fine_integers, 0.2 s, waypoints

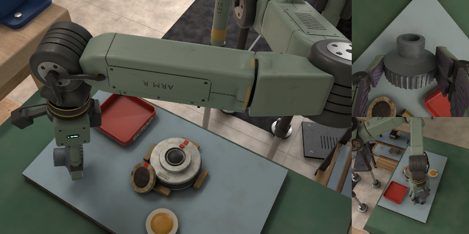R 700 -158 84, 14 -12 -98, -70 -72 -1, 70. Camera 870 165 652, -49 -29 -82, -51 86 -1
70012,-15822,8416,28400,-11557,2713,6963

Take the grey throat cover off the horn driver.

69978,-16939,7987,27582,-11215,4936,6691
